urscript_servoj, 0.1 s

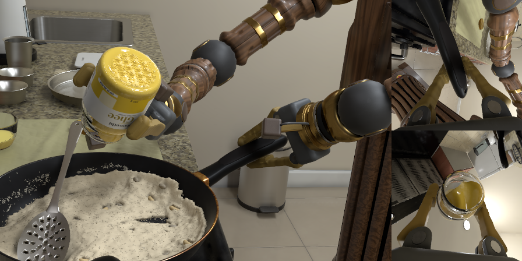R joints 47 30 133 70 57 -19 -42, 727 -198 218, 86 36 36, -13 84 -53, 73. L joints 96 6 58 81 -7 -22 5, 457 -159 88, -9 -82 -57, -4 -57 82, 19. Torso joints 481. Camera 1146 225 415, -76 -55 -36, -61 79 7
servoj([0.8287, 0.5160, 2.3276, 1.2209, 0.9962, -0.3377, -0.7412]) # right
rq_move(68) # right
servoj([1.6777, 0.1041, 1.0070, 1.4221, -0.1215, -0.3828, 0.0949]) # left
rq_move(208) # left
set_torso([0.481])

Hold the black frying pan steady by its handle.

servoj([0.8174, 0.5026, 2.3548, 1.2181, 0.9664, -0.3335, -0.8343]) # right
rq_move(93) # right
servoj([1.6861, 0.0976, 0.9978, 1.4218, -0.1221, -0.3829, 0.1023]) # left
rq_move(255) # left
